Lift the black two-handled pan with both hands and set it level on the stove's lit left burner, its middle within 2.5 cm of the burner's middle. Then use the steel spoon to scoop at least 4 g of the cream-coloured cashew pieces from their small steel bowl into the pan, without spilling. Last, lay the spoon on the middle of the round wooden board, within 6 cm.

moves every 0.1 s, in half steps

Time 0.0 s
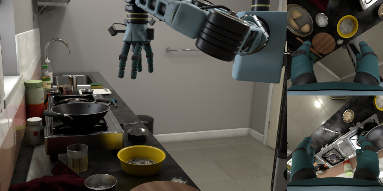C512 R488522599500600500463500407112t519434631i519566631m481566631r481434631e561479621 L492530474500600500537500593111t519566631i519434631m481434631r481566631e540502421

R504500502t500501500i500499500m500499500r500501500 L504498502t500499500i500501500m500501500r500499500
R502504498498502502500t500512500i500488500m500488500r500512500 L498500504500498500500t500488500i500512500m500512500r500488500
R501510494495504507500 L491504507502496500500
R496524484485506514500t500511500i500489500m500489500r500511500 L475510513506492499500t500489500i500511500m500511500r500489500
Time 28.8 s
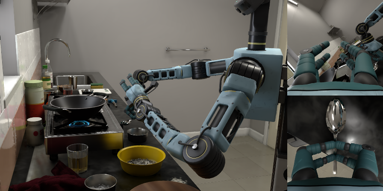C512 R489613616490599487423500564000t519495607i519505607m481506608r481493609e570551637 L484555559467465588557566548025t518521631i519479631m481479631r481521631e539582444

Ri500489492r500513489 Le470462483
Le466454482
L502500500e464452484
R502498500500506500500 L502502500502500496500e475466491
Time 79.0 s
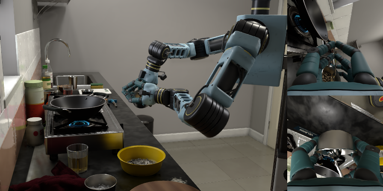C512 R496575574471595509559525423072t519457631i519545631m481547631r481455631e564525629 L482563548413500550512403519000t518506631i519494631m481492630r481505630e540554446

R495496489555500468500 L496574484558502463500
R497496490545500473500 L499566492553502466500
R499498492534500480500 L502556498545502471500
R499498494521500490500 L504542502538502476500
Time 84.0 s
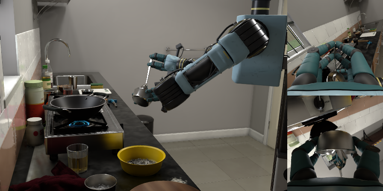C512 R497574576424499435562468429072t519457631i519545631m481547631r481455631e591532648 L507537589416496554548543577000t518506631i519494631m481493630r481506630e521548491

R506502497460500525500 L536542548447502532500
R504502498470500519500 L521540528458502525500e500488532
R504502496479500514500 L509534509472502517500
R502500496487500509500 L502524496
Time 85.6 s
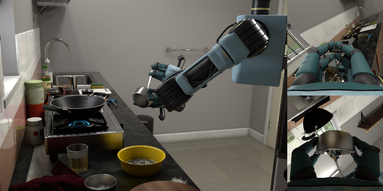C512 R497574576427472438568461438072t519457631i519545631m481547631r481455631e588540642 L508547590417496555547548574000t518505631i519493631m481494630r481507631e522550490

L504512500
L504508498502500498500
hold
hold
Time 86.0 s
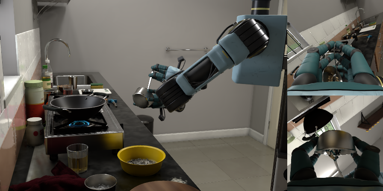C512 R497574576427472438568461438072t519457631i519545631m481547631r481455631e588540641 L509549591417496555547547575000t518505631i519494631m481493630r481506630e523551491

hold
hold
hold
hold
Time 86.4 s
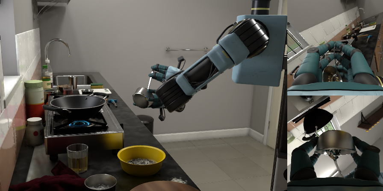C512 R497574576427472438568461438072t519457631i519545631m481547631r481455631e588540641 L509549591417496555547547575000t518505631i519494631m481493630r481506630e523551491

hold
hold
hold
hold
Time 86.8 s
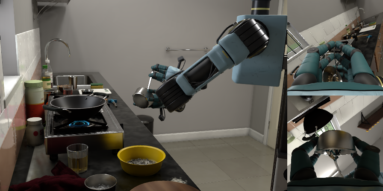C512 R497574576427472438568461438072t519457631i519545631m481547631r481455631e588540641 L509549591417496555547547575000t518505631i519494631m481493630r481506630e523551491

hold
hold
hold
hold
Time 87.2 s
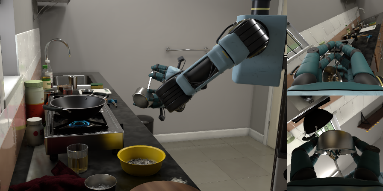C512 R497574576427472438568461438072t519457631i519545631m481547631r481455631e588540641 L509549591417496555547547575000t518505631i519494631m481493630r481506630e523551491

hold
hold
hold
hold
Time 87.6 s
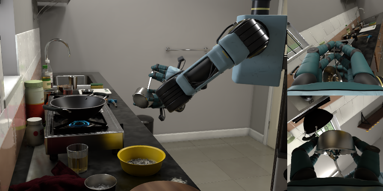C512 R497574576427472438568461438072t519457631i519545631m481547631r481455631e588540641 L509549591417496555547547575000t518505631i519494631m481493630r481506630e523551491

hold
hold
hold
hold
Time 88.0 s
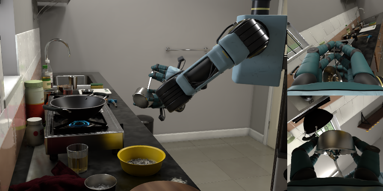C512 R497574576427472438568461438072t519457631i519545631m481547631r481455631e588540641 L509549591417496555547547575000t518505631i519494631m481493630r481506630e523551491

hold
hold
hold
hold
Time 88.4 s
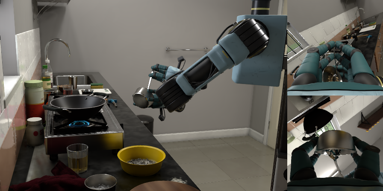C512 R497574576427472438568461438072t519457631i519545631m481547631r481455631e588540641 L509549591417496555547547575000t518505631i519494631m481493630r481506630e523551491

hold
hold
hold
hold
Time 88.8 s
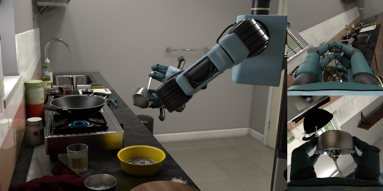C512 R497574576427472438568461438072t519457631i519545631m481547631r481455631e588540641 L509549591417496555547547575000t518505631i519494631m481493630r481506630e523551491

hold
hold
hold
hold
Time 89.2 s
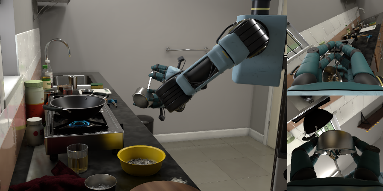C512 R497574576427472438568461438072t519457631i519545631m481547631r481455631e588540641 L509549591417496555547547575000t518505631i519494631m481493630r481506630e523551491

hold
hold
hold
hold
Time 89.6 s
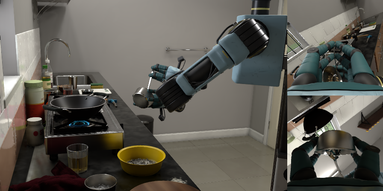C512 R497574576427472438568461438072t519457631i519545631m481547631r481455631e588540641 L509549591417496555547547575000t518505631i519494631m481493630r481506630e523551491

hold
hold
hold
hold
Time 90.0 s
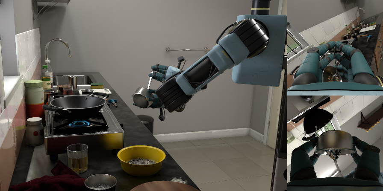C512 R497574576427472438568461438072t519457631i519545631m481547631r481455631e588540641 L509549591417496555547547575000t518505631i519494631m481493630r481506630e523551491

hold
hold
hold
hold
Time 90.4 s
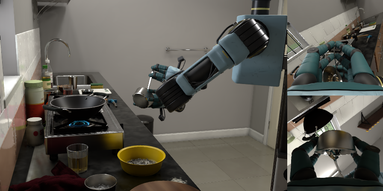C512 R497574576427472438568461438072t519457631i519545631m481547631r481455631e588540641 L509549591417496555547547575000t518505631i519494631m481493630r481506630e523551491

hold
hold
hold
hold
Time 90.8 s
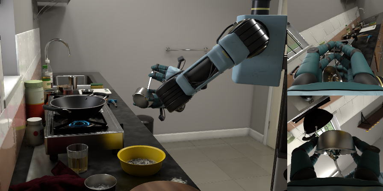C512 R497574576427472438568461438072t519457631i519545631m481547631r481455631e588540641 L509549591417496555547547575000t518505631i519494631m481493630r481506630e523551491

hold
hold
hold
L500502498498498498500
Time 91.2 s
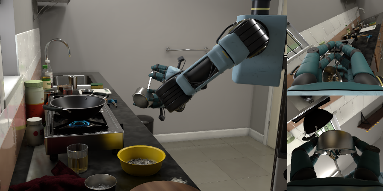C512 R497574576427472438568461438072t519457631i519545631m481547631r481455631e588540641 L509549591417496555547547575000t518505631i519494631m481493630r481506630e523551491

R502492498 L500502500
L505504506494498501500
R502492498502502500500 L509508511489498505500
L514514519485498508500
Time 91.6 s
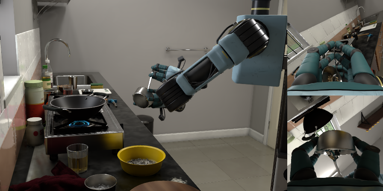C512 R497574576427472438568461437072t519457631i519545631m481547631r481455631e588540642 L509549592416497555546550573000t518505631i519494631m481493630r481506630e523551492

R502494500504502500500 L517520522483500510500
R502496500508500497500 L516520520485500510500
R502494498513500492500 L512516515
R500494498526500483500 L502498496507500493500
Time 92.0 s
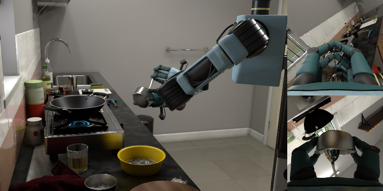C512 R497574576426476438567462436072t519457631i519545631m481547631r481455631e588539643 L511552596416497555543559569000t518506631i519494631m481493630r481505630e524551497

R500492496540500475500 L489478477526500481500e496500478
R500488496555500466500 L477462454547500469500e491502455
R500488496562500461500 L467454439560498463500e491504439
R501488492560500463500 L465460435560498463500e495506434
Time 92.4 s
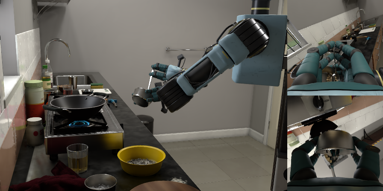C512 R496574576424506436560470426072t519457631i519545631m481547631r481455631e592531649 L508546591416497554549537579000t518506631i519494631m481492631r481505630e523551491

R505488487553496468500 L465470437555498466500e499506438
R507490489547496471500 L470478443549500468500e502506441
R506492495551498468500e516554478 L467484439553500466500e505508433
R498490502560502463500 L460488428560500463500e510506422
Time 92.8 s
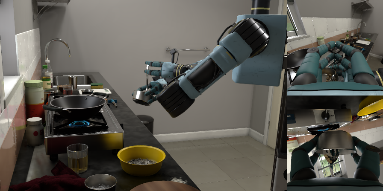C512 R497574574430539441557482420072t519457631i519545631m481547631r481455631e599538648 L502542581415497553553502585000t518506631i519494631m481492631r481505630e523552480

R492490499568504460500 L453498419568498458500e516504412
R491490495572504458500 L448508413572498456500e522502405
R493490491572502458500 L450520413573498454500e528500404
R495492491570502458500 L452532415573498454500e532496406
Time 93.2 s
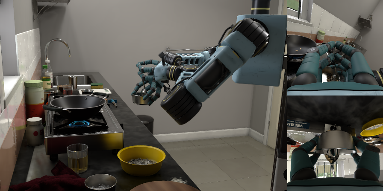C512 R496574575443574465554502416072t519457631i519545631m481547631r481455631e586535644 L493542567414497551547456577000t518505631i519494631m481492631r481505630e526553464

R497492490568500458500 L455544418575498453500e536494411
R497492490568500458500 L457556424575498453500e540494421
R497494490568500458500 L462568432575500453500e541496433
R497496492566502460500 L467578439575500453500e540498445
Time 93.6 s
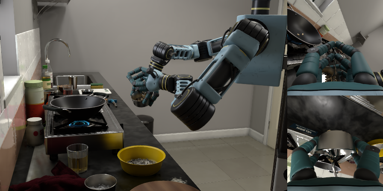C512 R496574574463593498557520420072t519457631i519545631m481547631r481455631e568527632 L486551554413498550529418548000t518506631i519494631m481492631r481505630e533552450

R497498492559502465500 L474582451572500456500e538504462
R497498494549502470500 L482580462566498458500e534508476
R500498496536500478500 L489572475557498466500
R500498500525500487500 L494564485549500470500
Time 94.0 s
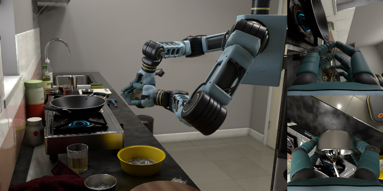C512 R496574574482595526562532428072t519457631i519545631m481547631r481455631e556521617 L481565546413500549507401512000t518506631i519494631m481492631r481505630e539552445

R502498502515500492500 L497558490543500473500
R502500502 L500554496540500475500
R502500500506500497500 L500546496534500478500
R502500500502500500500 L499536494526500483500
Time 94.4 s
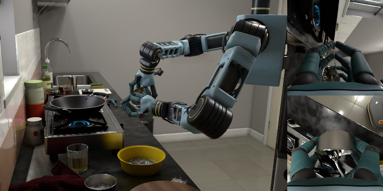C512 R496574574485593532563534430072t519457631i519545631m481547631r481455631e555520614 L480573545413500549494401490000t518505631i519494631m481492631r481505630e542555445

R502498502498500502500 L497520488517500488500
R502498502494500505500 L494506483
R502496502491500507500 L490494479500500500500
R504496502489500507500 L487486477494500503500
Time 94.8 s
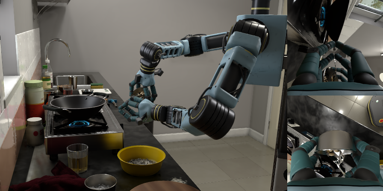C512 R496574574483594530562534430072t519457631i519545631m481547631r481455631e555520615 L479577542413501549488403481000t518505631i519494631m481492631r481505630e543555444

R504496504487500508500 L487482477492498505500
R504498504487500508500 L487482477492498505500
R504498502491500507500 L490484481
R502498502492500505500 L494486487496500502500
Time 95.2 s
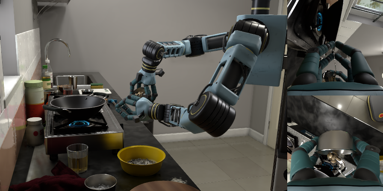C512 R496574574479595524561532427072t519457631i519545631m481547631r481455631e557521619 L476574538413501549490402485000t518505631i519494631m481492631r481505630e542552440

L497490492
Le492492497
Lm500529481
hold
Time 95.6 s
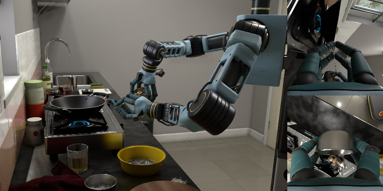C512 R496574574478595522561531427072t519457631i519545631m481547631r481455631e558522620 L476573537413501549490402486000t518505631i519494631m481492631r481505630e541550439

hold
L499494494498500502500
L496486482
L486474467494500505500
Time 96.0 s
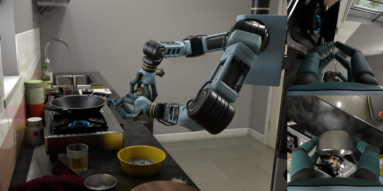C512 R496574574478595522561531427072t519457631i519545631m481547631r481455631e558522620 L475572536413501549491401486000t518505631i519494631m481492631r481505630e541549439

L475462454493500507500
L456452449491498507500
L438440447493496507500
L422434448493496507500
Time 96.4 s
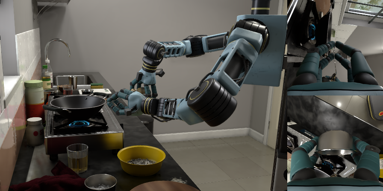C512 R496574574478595522561531427072t519457631i519545631m481547631r481455631e558522620 L470567529412500548494401490000t518505631i519494631m481492631r481505630e540541433

L414430453492496505500
L407434458491494505500
L403442464489494507500
R504498502496500502500 L401456475485494510500
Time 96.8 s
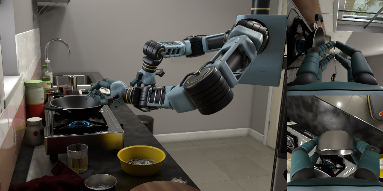C512 R496574574478595522561531427072t519457631i519545631m481547631r481455631e558522620 L452554520411500546498400496000t518505631i519494631m481492631r481505630e536534430

R504498502491500507500 L398470483483496510500e467500528
R504496504481500512500 L396482491481496510500e462510538
R504494504474500517500 L397488497479496512500e461514545
R505494506468500520500 L401492501477496513500
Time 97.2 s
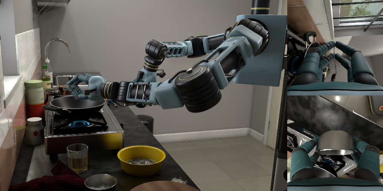C512 R496574574474595516559529425072t519457631i519545631m481547631r481455631e561523625 L436551518410499544503400505000t518505631i519494631m481492631r481505630e531534435

R507492505464500522500 L408490502473496513500
R507494505464500522500 L428492508468496516500
R507494505464500522500 L453492513460496521500
R507494505464500522500 L483494524453498525500
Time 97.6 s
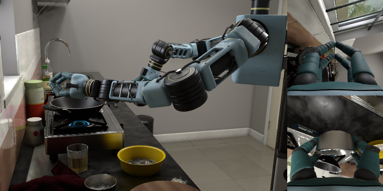C512 R496573574461592494556519419072t519457631i519545631m481547631r481455631e569527634 L420549518409498542513404525000t518505631i519494631m481492631r481505630e525536443

R507496505464500522500 L506494532447498528500
R507496505462498522500 L521494540443500528500
R507498505462498522500 L527490547441500529500
R505498508464500522500 L532482557439500531500
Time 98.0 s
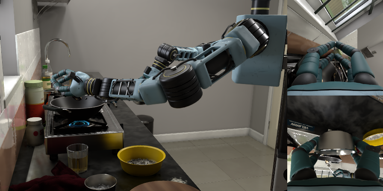C512 R496572574450583475555508417072t519457631i519545631m481547631r481455631e579532641 L421548524410497543528420554000t518505631i519494631m481492631r481505630e522534445

R505500508464500522500 L535474565439500531500
R507500505464500524500 L540468572437500533500
R507502505464500524500 L543468578435500533500e471478531
R507502505464500524500 L545472582435500533500e470478538
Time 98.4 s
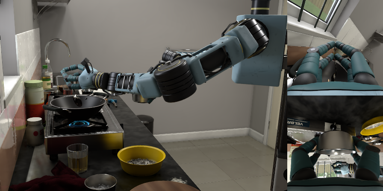C512 R496572575439568459554498416072t519457631i519545631m481547631r481455631e590536645 L427544536410496544540452578000t518505631i519494631m481492631r481505630e518532449

R507502505462500522500 L545480584437500531500
R507502505462500522500 L540488574445500528500
R506504503464500522500 L533490561456502523500
R506504503464500524500 L520476534
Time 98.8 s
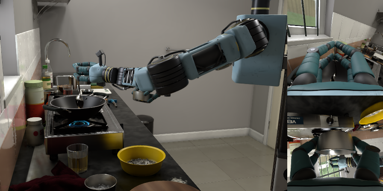C512 R497572575432550446555487418072t519457631i519545631m481547631r481455631e598539647 L434541549411496545545487588000t518505631i519494631m481493630r481505630e514529456

R506504499464498524500 L507456509492502503500
R506504499466498522500e507488509 L499440490504500498500
R500504500472500517500e511518493 L496432484509500495500
R498504504476504517500 L496434482511500495500
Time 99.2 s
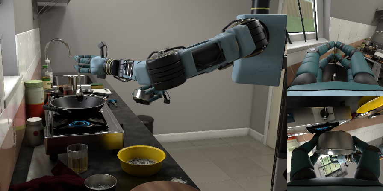C512 R497573575428529437558478422072t519457631i519545631m481547631r481455631e601539648 L434533550411496545545490588000t518505631i519494631m481493630r481505630e513526455

R500504502474502517500 L496440484511500495500
R504504504470502519500 L496452486
R507504505474502517500 L499470492
R505504506481502514500 L502486496502500500500
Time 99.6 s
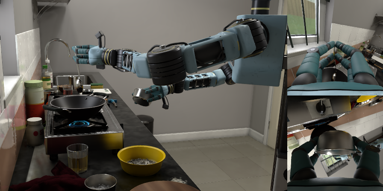C512 R497573575425512435560471426072t519457631i519545631m481547631r481455631e610556636 L433525548411496545545484588000t518505631i519494631m481493630r481505630e513523452

hold
hold
R502498500498500500500
R502498500498500500500
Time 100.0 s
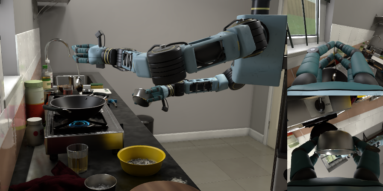C512 R497574576425507435561470426072t519457631i519545631m481547631r481455631e612560632 L433524548411496545545484588000t518505631i519494631m481493630r481505630e513523452

hold
hold
L502498500
hold
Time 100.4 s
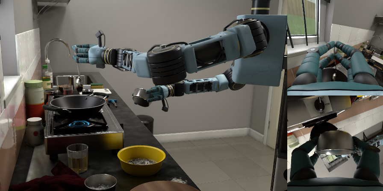C512 R497574576425507435561470427072t519457631i519545631m481547631r481455631e612560631 L433524547411496545545484588000t518505631i519494631m481493630r481505630e513523452

hold
R502498498
hold
Li500530480m500530480r500477486
hold
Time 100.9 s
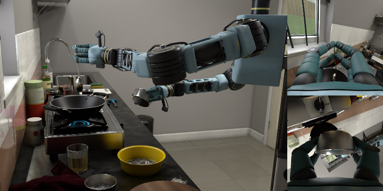C512 R497574576425507435561470427072t519457631i519545631m481547631r481455631e612560631 L433524548411496545545484588000t518505631i519494631m481493630r481505630e513523452

hold
R502498500496500502500 L521494512496500502500
R502498500492500505500 L547490529489500507500
R504500500483500510500 L589484559477502513500e487492526
